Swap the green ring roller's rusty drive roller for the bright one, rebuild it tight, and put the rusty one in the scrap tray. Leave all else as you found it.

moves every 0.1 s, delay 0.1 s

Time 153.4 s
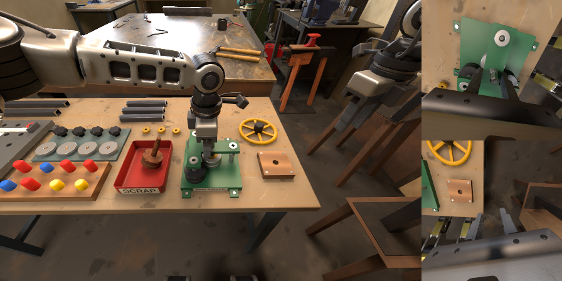C546 R580568326500600500595500530036e620512266 L498593330500600500502500400037e431521305 E500546

L500503500e500501500
L500503500
L500503500
L500504500
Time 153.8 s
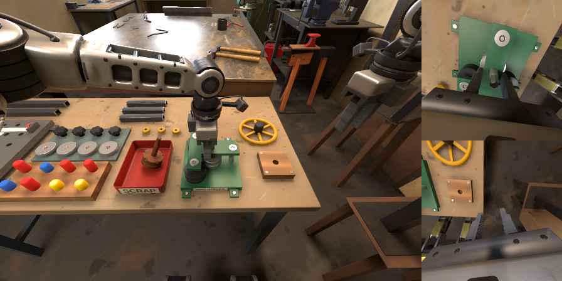C546 R580568326500600500595500530036e620512266 L497595330500600500502500400037e431522305 E500546

L500504500
L500503500
L500502500
hold
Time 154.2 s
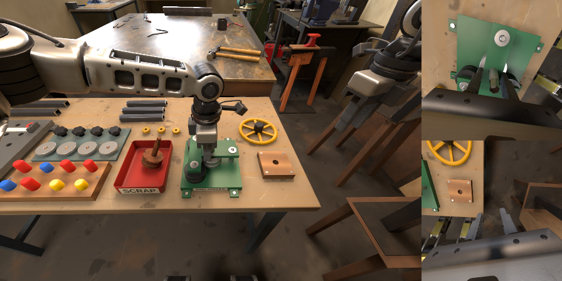C546 R580568326500600500595500530036e620512266 L498597330500600500502500400037e432524305 E500546

hold
L500500500500500500515
hold
hold
hold
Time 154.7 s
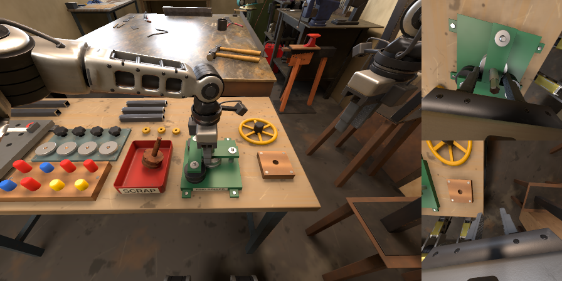C546 R580568327500600500595500530036e620512266 L498597330500600500502500400052e432524306 E500546

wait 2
L500493499
L500482499500499500500
L500465500500496500500
L499453501500491500491e498474495
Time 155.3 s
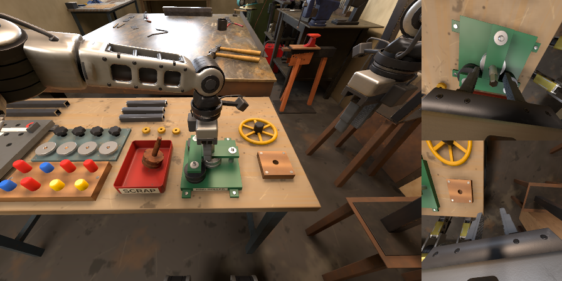C546 R580568326500600500595500530036e620512266 L498589329500600500505500400052e431520305 E500546

L497450503500481500500e497471493
L494454508500472500500e497475493
L487466517499467500500e495483494
L479478526499465500500
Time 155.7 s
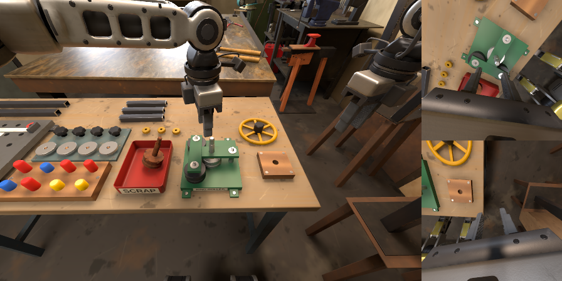C546 R580568327500600500595500530036e620512266 L494570333500600500541500409043e429510302 E500546

L470489535500465500500
L465496543500465500500
L463500546500464500500
L463502545500464500500e503505502
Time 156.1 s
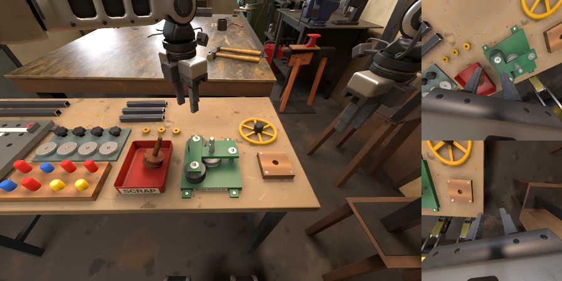C546 R580568326500600500595500530036e620512266 L480567351501600500582499443043e427511302 E500546

L467508539500465501500
L474516532501465501500
L483529521500465501500
L490540513500465500500
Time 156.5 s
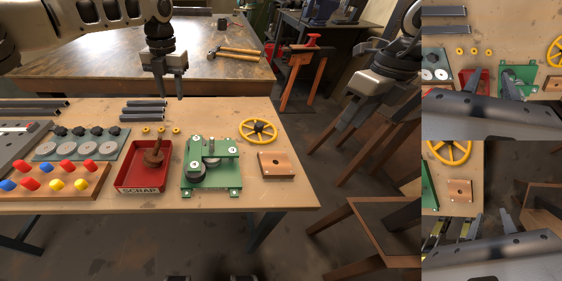C546 R580567326500600500595500530036e620512266 L468574364500600499600500492043e429516304 E500546

L496549506501464500500e500520504
L499552502501464500500e502518504
L501543500500466500500e503516502
L501530500500468500500
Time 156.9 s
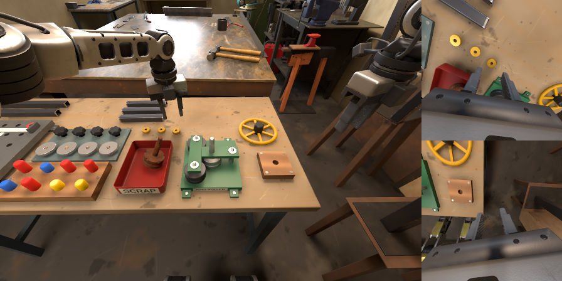C546 R580568327500600500595500530036e620512266 L467595366500600500590500544043e431525305 E500546

L500517500500476500500
L500510500500484500500
hold
L500501499500498500500
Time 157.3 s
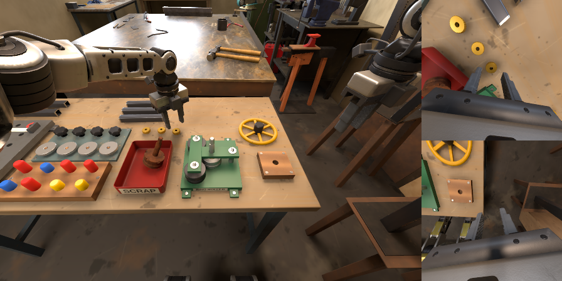C546 R580568327500600500595500530036e620512266 L467600366500600500576500565043e431527306 E500546

hold
hold
L499507500
L499514500
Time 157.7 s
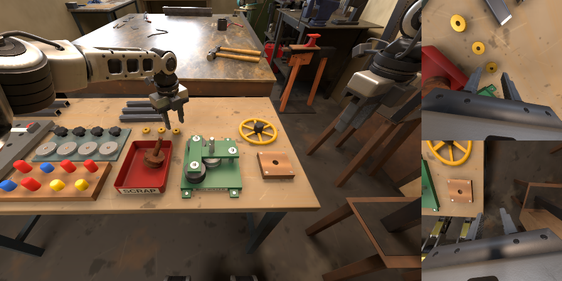C546 R580568327500600500595500530036e620512266 L467601366500600500575500566043e431528306 E500546

L499519500
L500519500
L500515500
L500509501
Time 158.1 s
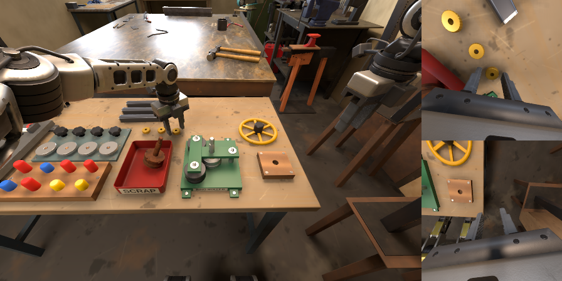C546 R580568327500600500595500530036e620512266 L467609366500600500575500566043e432532306 E500546

L501504500
hold
L500500500
L499500500500500500472
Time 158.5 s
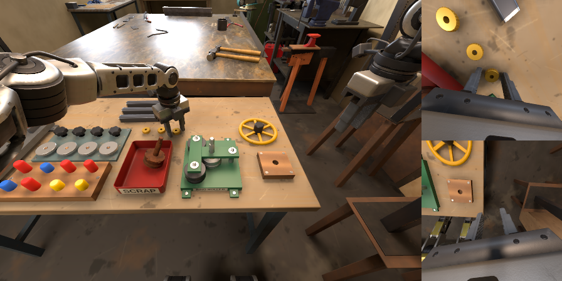C546 R580568327500600500595500530036e620512266 L467610366500600500576500566043e432533306 E500546

L500500500
hold
hold
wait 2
L500492500
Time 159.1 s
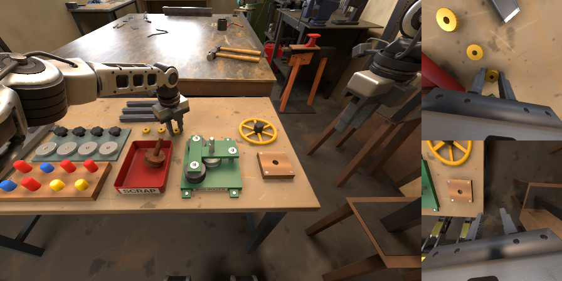C546 R580568327500600500595500530036e620512266 L467610366500600500576500566029e432533306 E500546

L500482500
L500465500500498500500e496479499
L500452500500495500500e495472497
L500445500500492500500e496470496
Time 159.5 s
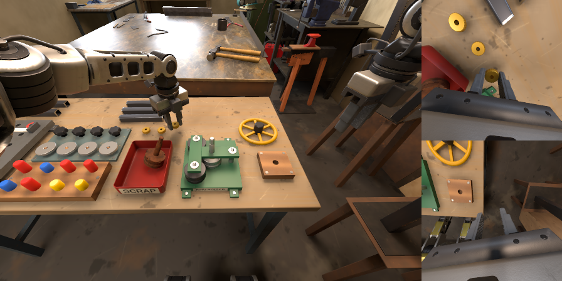C546 R580568326500600500595500530036e620512266 L467596366500600500573500568029e430525305 E500546

L502446498500490500500e499471496
L509454493500489500500
L517465487500488500500
L527479480500487500500
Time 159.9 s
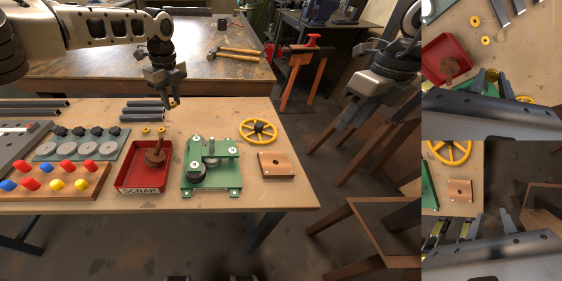C546 R580568327500600500595500530036e620512266 L471576363500600500561499579029e430514303 E500546

L536489474499487500500
L543496468499487500500e513486498
L547499465500487500500e517485498
L549500463500488500500e521488498
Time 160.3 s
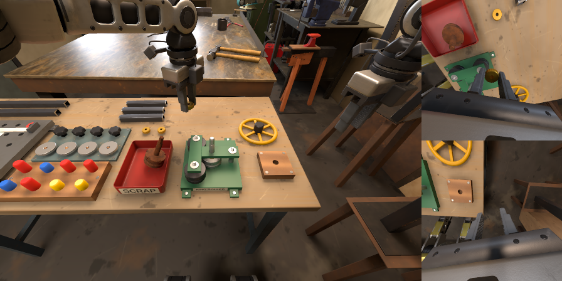C546 R580568327500600500595500530036e620512266 L489573350500600500545500590029e435508302 E500546

L548500463500488500500e524491499
L546502465500487500500e526492498
L542506468500487500500e527495498
L533516475500487499500e523501500
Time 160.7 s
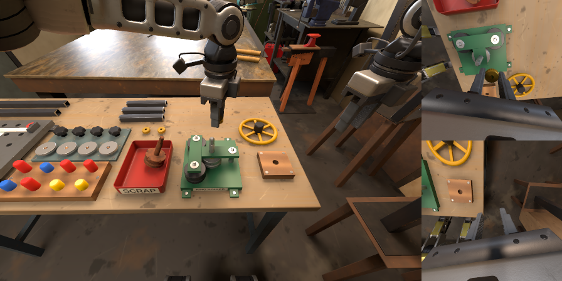C546 R580568327500600500595500530036e620512266 L509574335499600501527500596029e446504302 E500546

L524525483499487499500
L513528491499487500500
L505524496500489500500
L501516499500492499500
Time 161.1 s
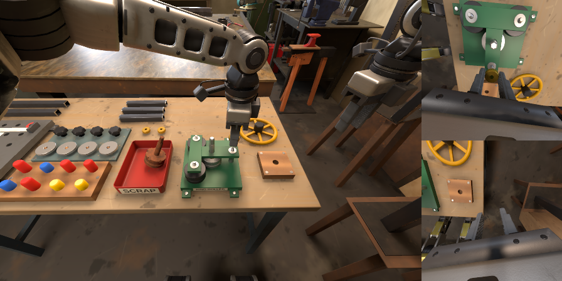C546 R580568327500600500595500530036e620512266 L515585330500600500509500600029e452508303 E500546

L500510500500494500500
hold
L500501500
hold
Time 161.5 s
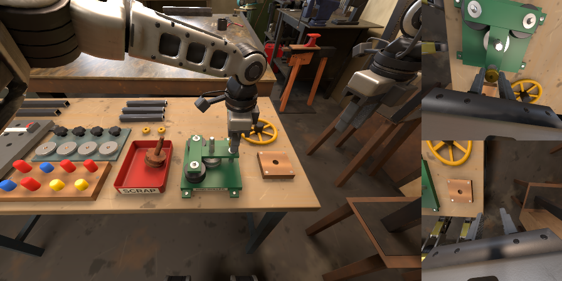C546 R580568327500600500595500530036e620512266 L516588330500600500504500600029e453509303 E500546

hold
L499504500500498500500
L499508500500495500500
L500509500500494500500
L500506501500499500500
L500503500500521500500e499503501
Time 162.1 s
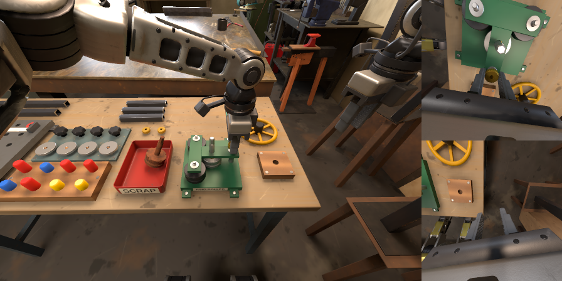C546 R580568326500600500595500530036e620512266 L515591330500600500498500600029e453511304 E500546

L500501500500545500500
L500500500500557500500e495509503
L500500500500559499500
L500500500500559499500e494507502
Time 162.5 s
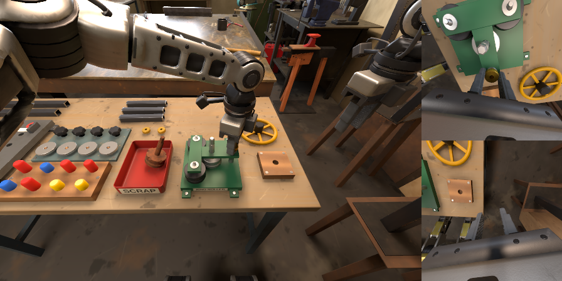C546 R580568327500600500595500530036e620512266 L515591330500600500559500581029e451514305 E500546

L500500500500559499500
L500500500500559500500
L500500500500559500500e498508502
L500500500500559499500
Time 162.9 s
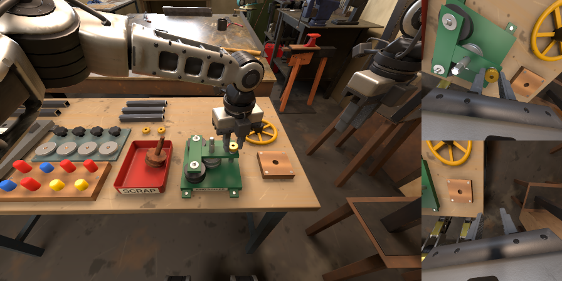C546 R580568326500600500595500530036e620512266 L515591330500600500600500506029e450518306 E500546

L499500500500559499500e497507502
L499500500500559500500
L499500500500559500500e497505501
L499500500500559500500
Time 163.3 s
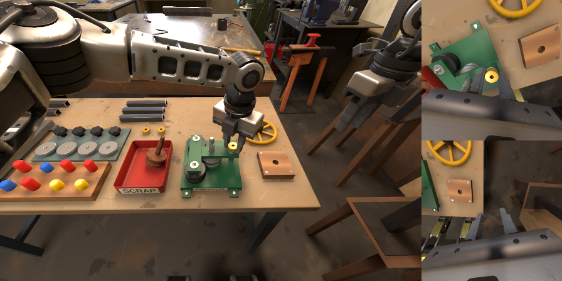C546 R580568327500600500595500530036e620512266 L515591330500600500568500427029e449521306 E500546

L499500500500559500500
L499500500500559500500e499505501
L499500500500559500500
L499500500500559500500e497503500
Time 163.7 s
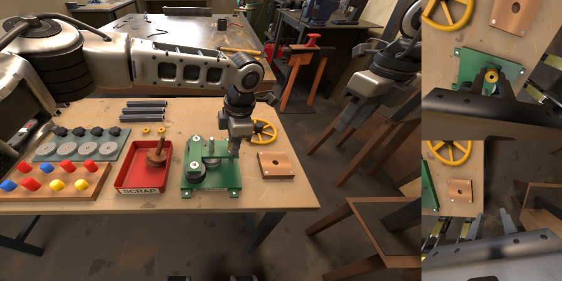C546 R580568327500600500595500530036e620512266 L516592330500600500488500401029e448524307 E500546

L499500500500559500500
L499500500500559500500
L499501501500558500500e498502500
L499501501500559500500
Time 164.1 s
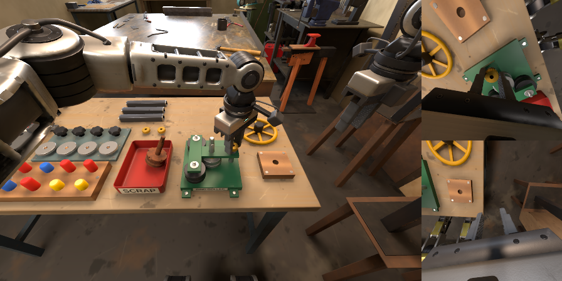C546 R580568326500600500595500530036e620512266 L516591330500600500416500446029e448525307 E500546

L499501501500559500500
L499501501500559500500e498503500
L499501501500559500500
L499501501500559500500
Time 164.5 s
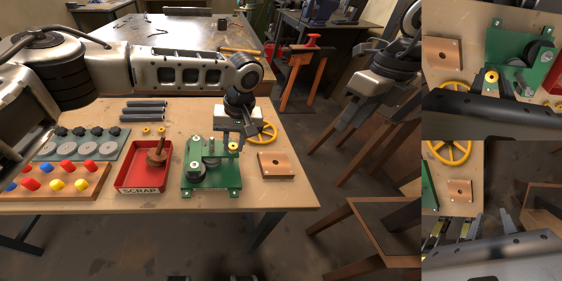C546 R580568327500600500595500530036e620512266 L515591330500600500405500530029e447527307 E500546

L499500501500555500500e499501500
L499500501500535500500
hold
hold
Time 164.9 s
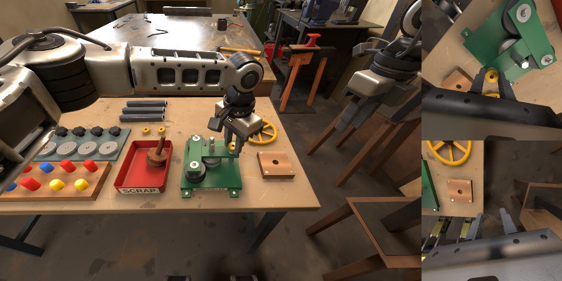C546 R580568327500600500595500530036e620512266 L515592330500600500441500581029e447527307 E500546

hold
L500501500500475500510
L500501500500450500509
L500500500500440500500e502496500
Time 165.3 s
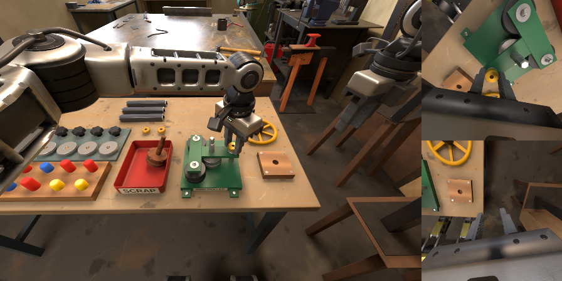C546 R580568327500600500595500530036e620512266 L515592330500600500423500564038e447527307 E500546

L500500500500440500500
L500500500500440500500e502496500
L500500500500439500500
L501499500500439500500e501493499
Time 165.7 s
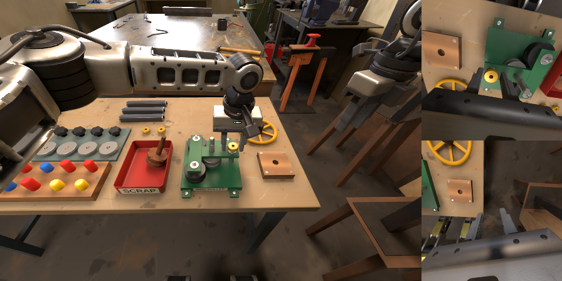C546 R580568327500600500595500530036e620512266 L515592330500600500402500480038e447526307 E500546

L500500500500440500500
L500500500500440500500
L500500500500440500500e500495499
L500500500499440500500
